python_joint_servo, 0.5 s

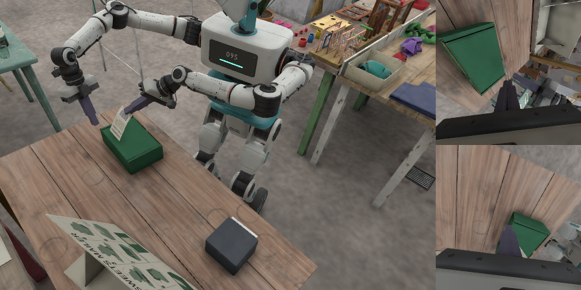R joints 114 50 -123 68 -56 79 -76, 549 -355 930, 2 25 -97, -100 7 0, 0. L joints 97 2 -94 95 -122 46 -11, 478 -239 989, 43 -66 -61, 67 -22 70, 0. Torso joints 309. Base. Camera 1080 461 1722, -62 -33 -71, -52 85 6
right.servo_j([1.984, 0.868, -2.141, 1.184, -0.982, 1.383, -1.323])
right.gripper.move(0.000)
left.servo_j([1.695, 0.036, -1.647, 1.653, -2.131, 0.802, -0.190])
left.gripper.move(0.000)
torso.move(0.309)
base.move(0.000, 0.000, 0.000)

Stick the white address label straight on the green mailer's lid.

right.servo_j([1.984, 0.869, -2.141, 1.185, -0.982, 1.383, -1.323])
left.servo_j([1.637, 0.045, -1.676, 1.680, -2.227, 0.790, -0.143])
